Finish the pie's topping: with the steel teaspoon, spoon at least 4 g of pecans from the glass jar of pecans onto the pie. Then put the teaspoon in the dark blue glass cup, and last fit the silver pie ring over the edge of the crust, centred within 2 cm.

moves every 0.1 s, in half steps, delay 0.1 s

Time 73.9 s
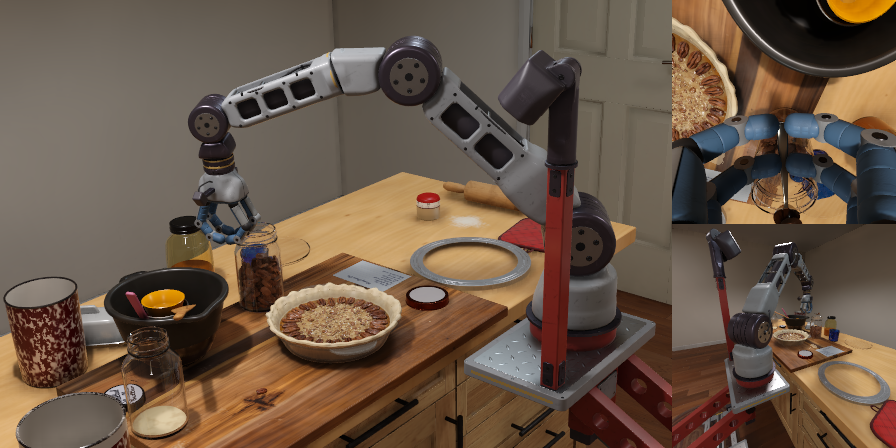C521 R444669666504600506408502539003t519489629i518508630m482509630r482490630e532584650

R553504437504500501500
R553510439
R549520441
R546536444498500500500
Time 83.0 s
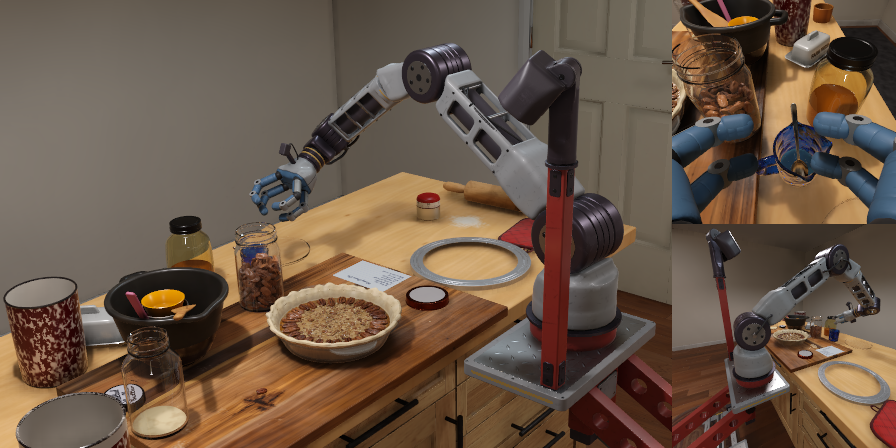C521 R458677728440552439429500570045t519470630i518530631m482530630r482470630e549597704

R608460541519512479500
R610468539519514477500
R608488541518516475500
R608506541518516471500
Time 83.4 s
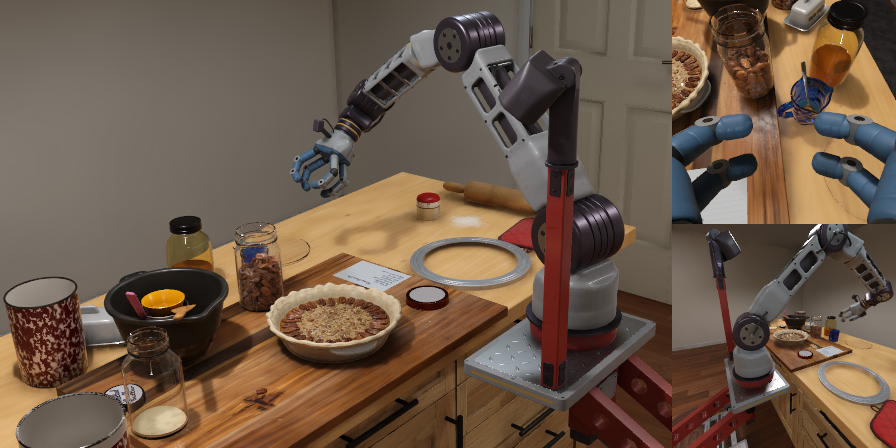C521 R482668737444568453436500577045t519469631i518531631m482531630r482469630e564581698

R608524541517518469500
R608534539517520469500
R606542542517522469500
R606544542517522467500
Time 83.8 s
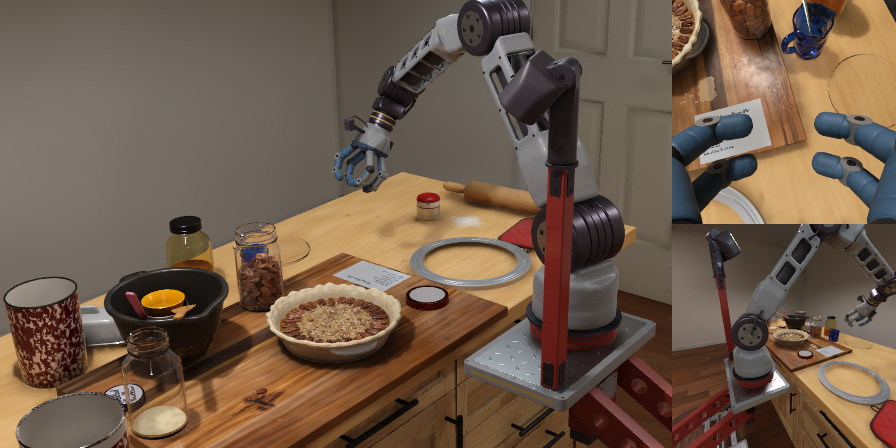C521 R505673746455584469447503585045t519469631i518531631m482531630r482469630e574574693

R606544544517522467500
R606544544515522467500
R606546542515520467500
R604550540515520469500
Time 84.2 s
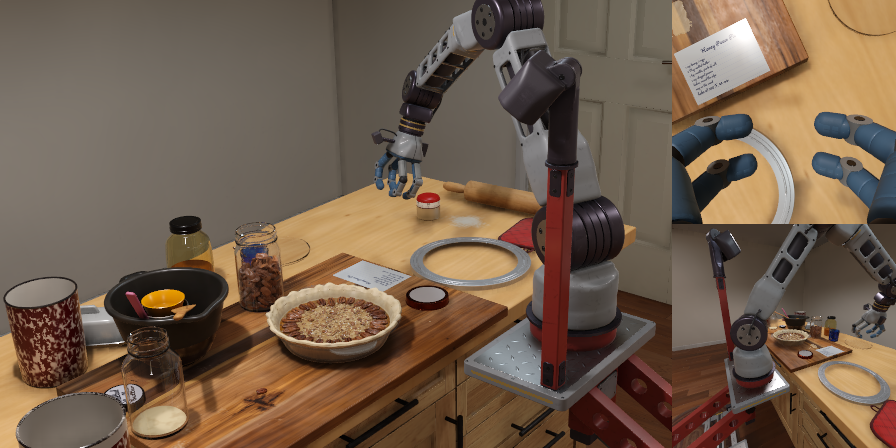C521 R529682755472595485462503593045t519469631i518531631m482531630r482469630e580572692

R600556541516518471500
R595566539512516474500
R589576536508514476500
R578580532507512481500
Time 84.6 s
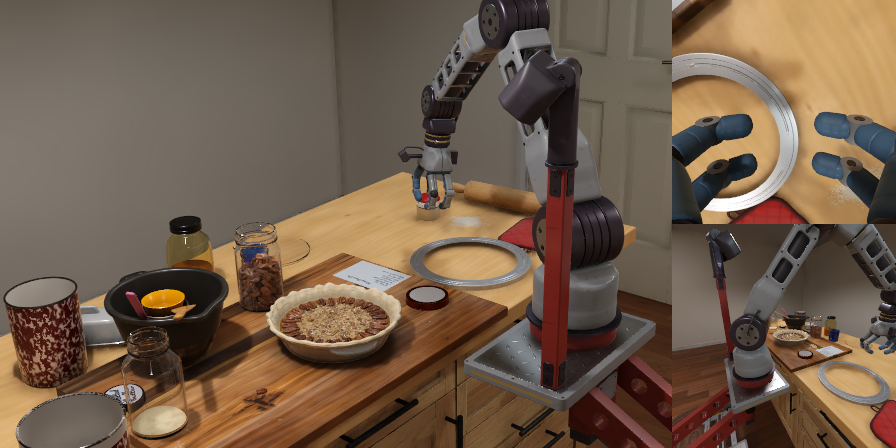C521 R551694764491600497475500597045t519469631i518531631m482531630r482469630e583573696

R548554521504506487500
hold
R500502500
hold
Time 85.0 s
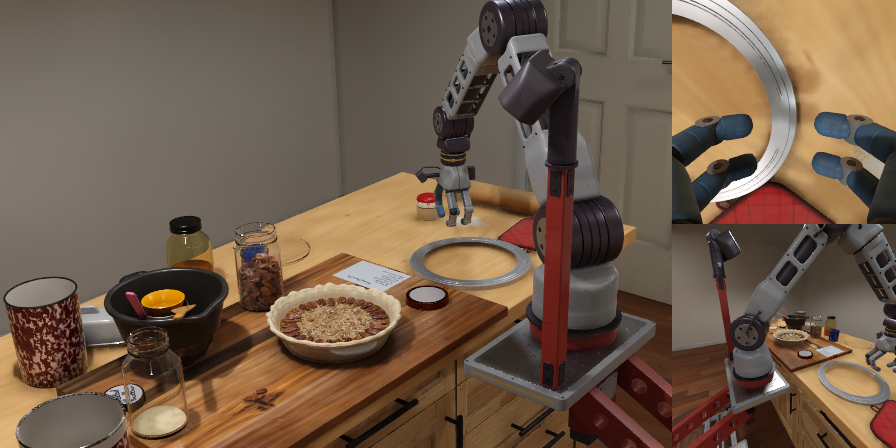C521 R563705768500600500480500598045t519469631i518531631m482531630r482469630e584577702

R498506500
R498526498
R497548496
R499552496
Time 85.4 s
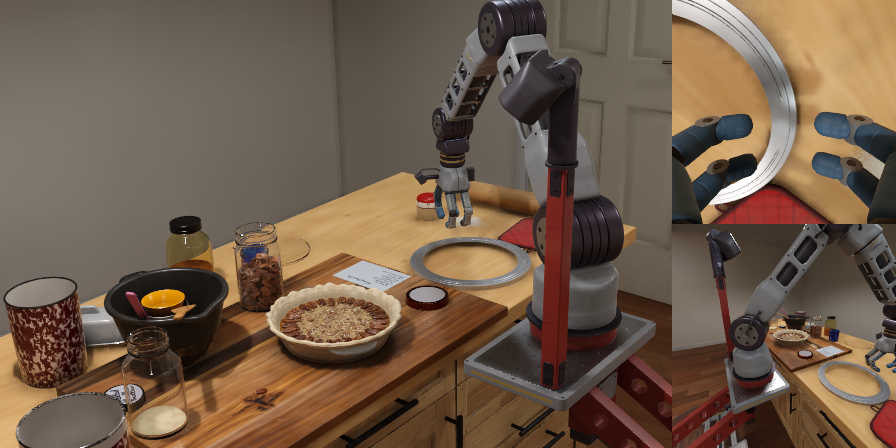C521 R562707768500600500480500598045t519469631i518531631m482531630r482469630e584578703

R500544498
R500534498
R500528500
R500516500
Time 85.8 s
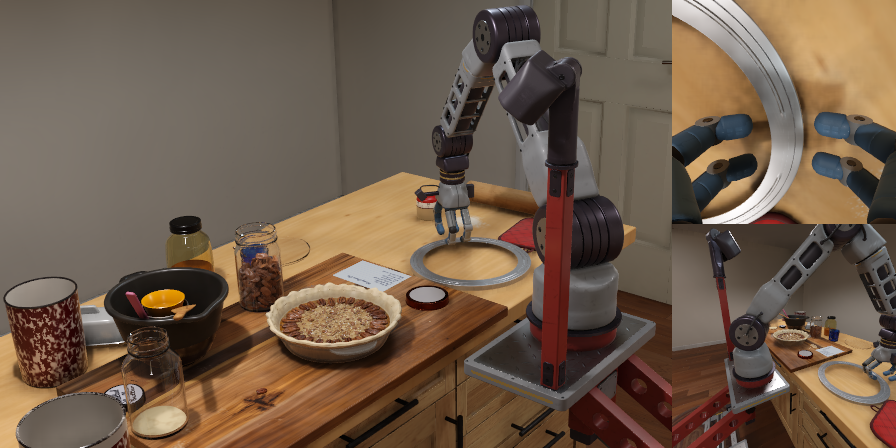C521 R562717767500600500480500598045t519469631i518531631m482531630r482469630e582582708

hold
hold
hold
Rt500503500i500498500m500498500r500502500
Rt500506500i500495500m500495500r500505500
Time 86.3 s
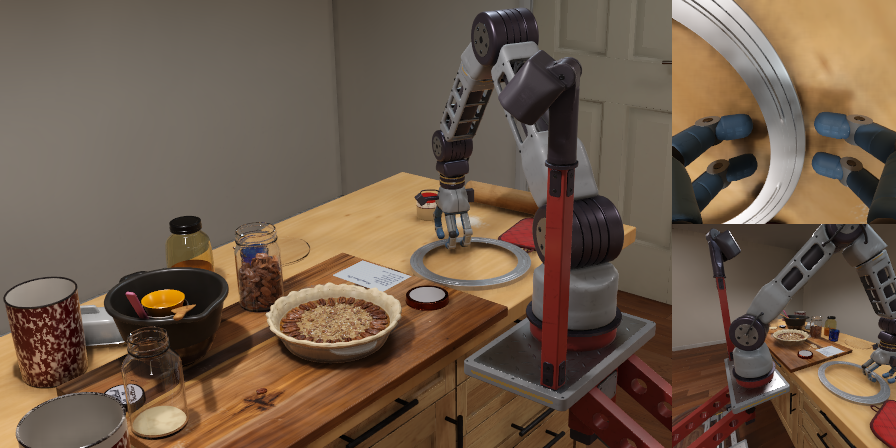C521 R562719767500600500480500598045t519469631i518531631m482531630r482469630e581584709

Rt500506500
Ri500495500m500495500r500505500
Rt500502500i500495500m500495500r500505500
Ri500495500m500495500r500505500
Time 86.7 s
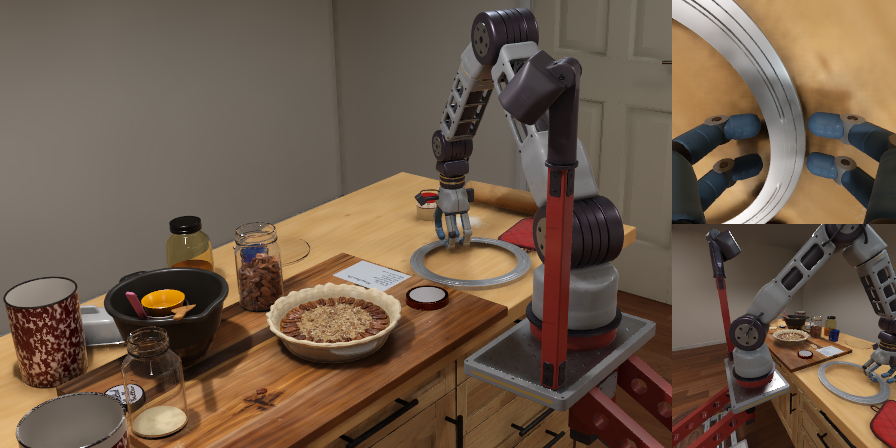C521 R562719767500600500480500598034t519475631i518526631m482526630r482475630e581584709

Rt500502500i500495500m500495500r500505500
Rt500502500i500495500m500495500r500505500
Rt500503500i500495500m500495500r500505500
Rt500503500i500495500m500500501r500502500
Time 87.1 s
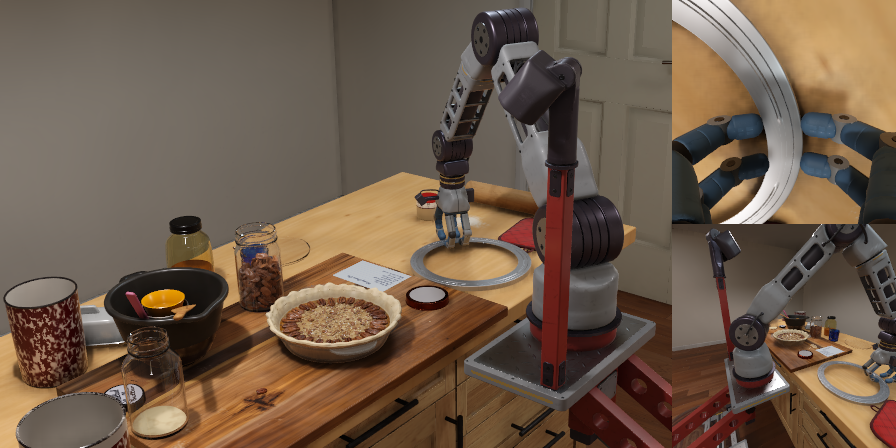C521 R562719767500600500480500598026t519477631i518520631m482521631r482480630e581584709

Rt500504500i500499500m500501500r500499500
Rt500501499i500496498m500496498r500504498
Rt500502498i500494496m500493497r500506497
Ri500493496
Rt500503499i500493497r500506498
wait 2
R500492500
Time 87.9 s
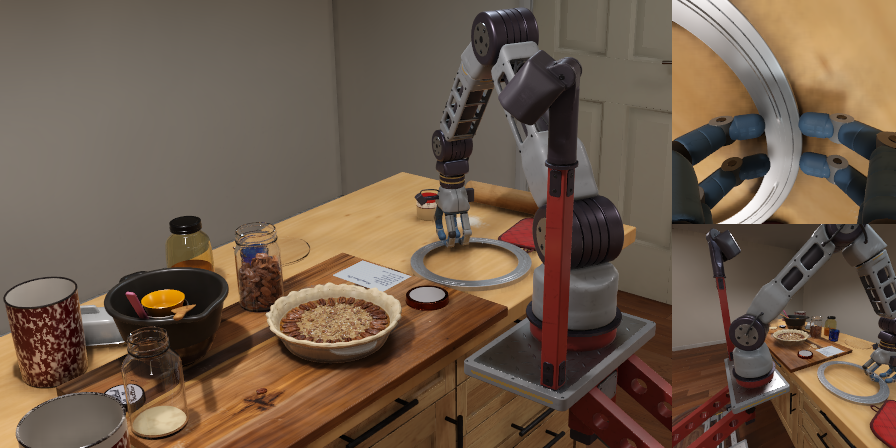C521 R562719767500600500480500598024t518479630i518519631m482520631r482480630e581583709

R498480498
R495466493
R488456486
R480446475
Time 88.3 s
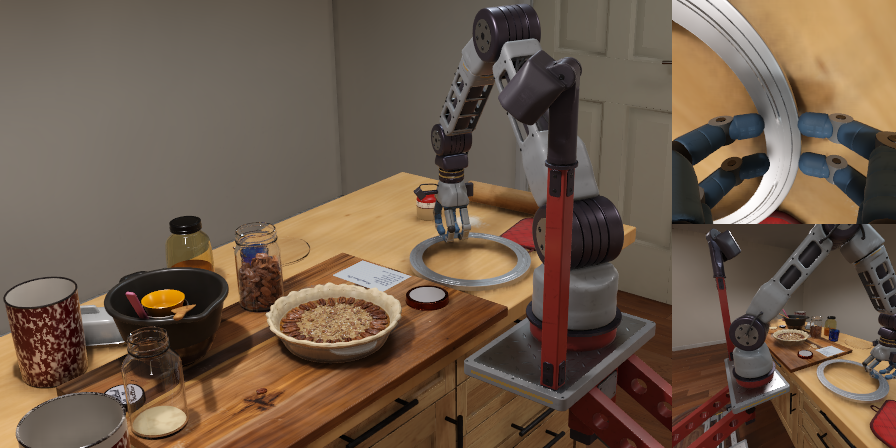C521 R561714766500600500480500598024t518478631i518518631m482519630r482480631e582581707

R472444464498504500500
R461444449498506500500
R453450437498508500500
R447454425498510500500
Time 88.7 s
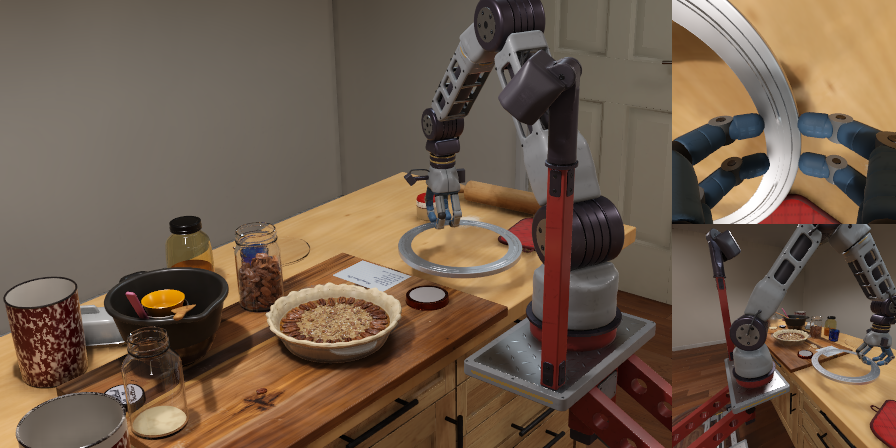C521 R554702758500600500483500599024t518478631i518518631m482519630r482480631e581574696

R445460422498512500500
R440468418500512500500
R440476416498512500500
R440484415498512500500
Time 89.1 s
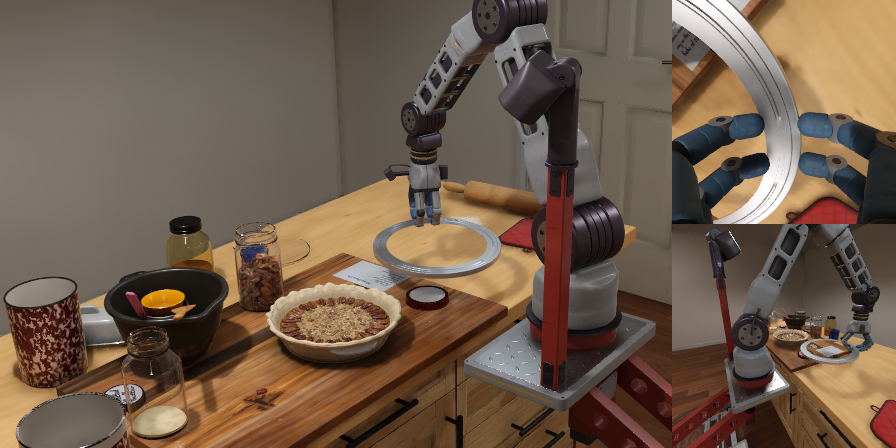C521 R542694741500600501491499600024t518478631i518518631m482519630r482480631e579567683

R437490413498512500500m500495499r500508497
R435494411498510500500
R437496413498510500500
R437498413498510500500
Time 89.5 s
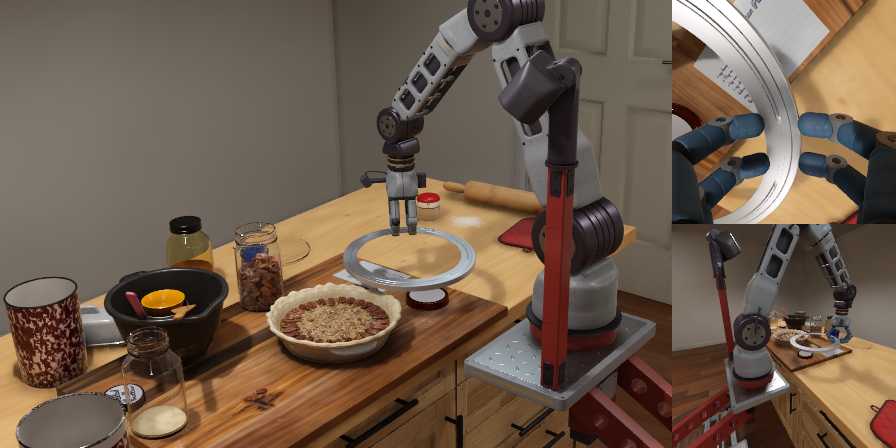C521 R528692722500600500500500600024t518478631i518518631m482519631r482480631e576564673

R437498413498510500500
R435498413498510502500
R435498413498510502500
R438500415498508500500
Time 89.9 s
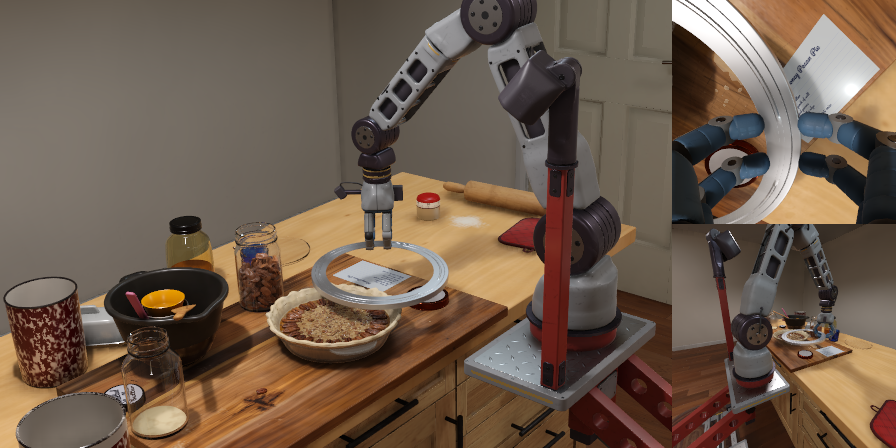C521 R515692704500600501508499600024t518478631i518518631m482519631r482480632e571563665

R440500418498508500500
R444500426498506500500
R449498433498504500500t500504497i500495498r500508495
R454500443
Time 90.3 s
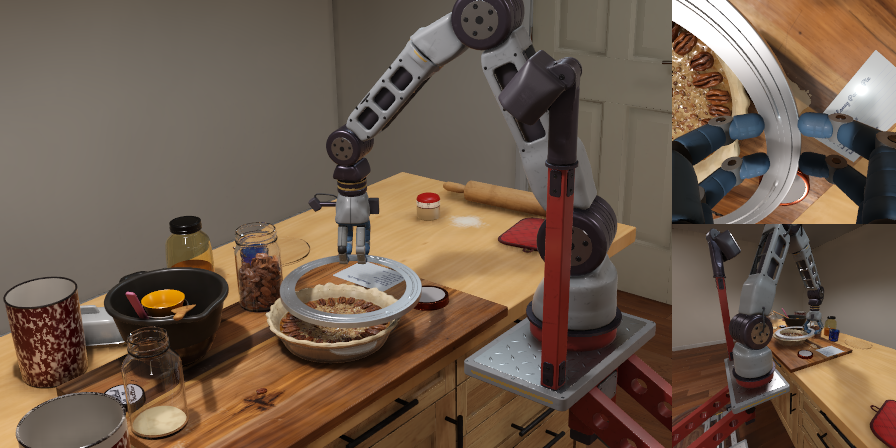C521 R502692687501600501513499599024t518478631i518518631m482519631r482480632e566564659

R460500454
R475500474
hold
R500500498
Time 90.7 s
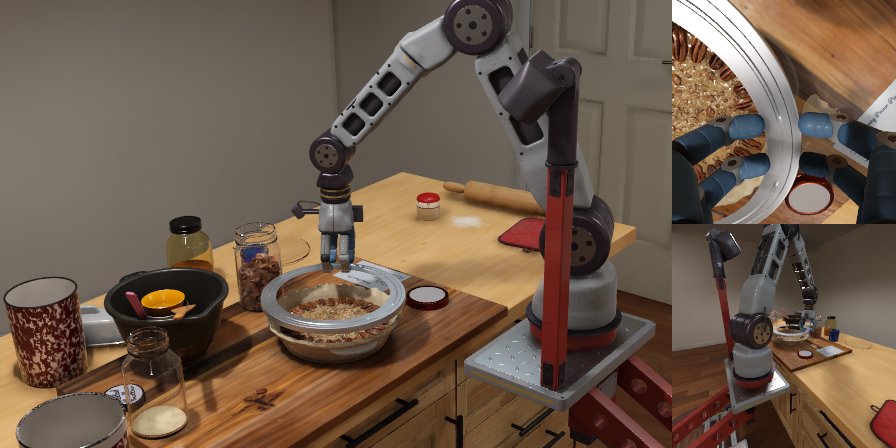C521 R495692679501600500513500599024t518479630i518519631m482520631r482480631e561566656

hold
R500502500
R500514502
R500526502
R500530500
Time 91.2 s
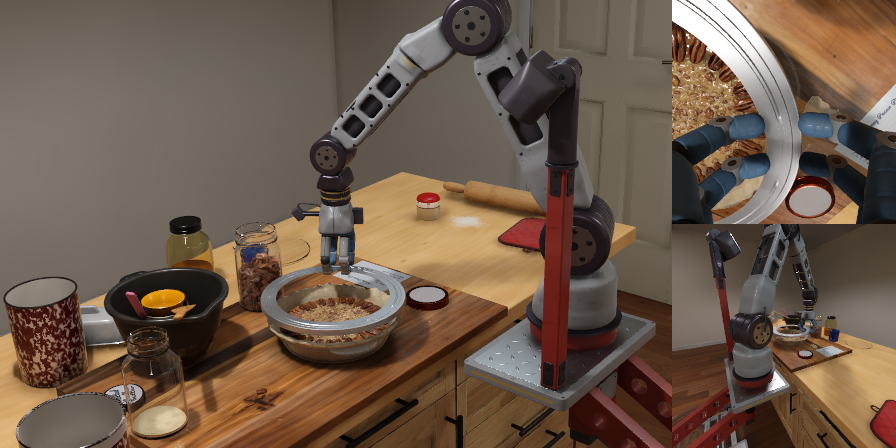C521 R495694679500600500513500599024t518479630i518519631m482520631r482480631e561566656

R500528500
R500524500
R502522500
hold
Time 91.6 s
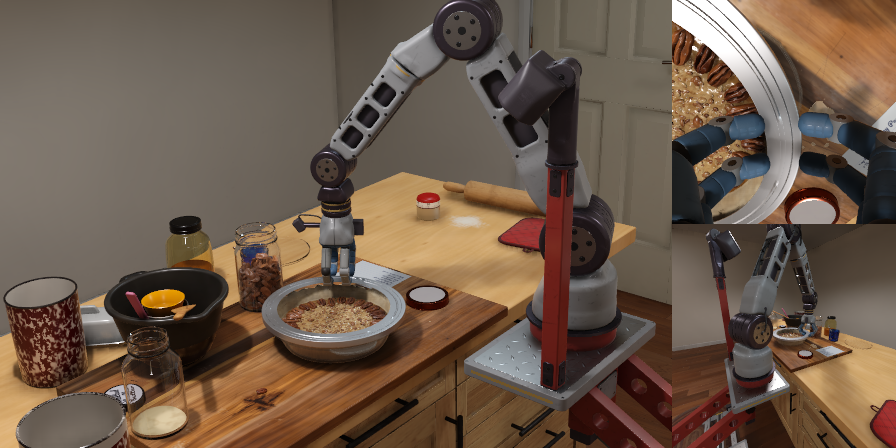C521 R495699679500600500513500599024t518479630i518519631m482520631r482480631e557568657

R500504500
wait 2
Rt500502499i500495498m500496498r500506497
Rt500501500i500498500m500498500r500502499
Rt500499500i500501500m500501500r500499500
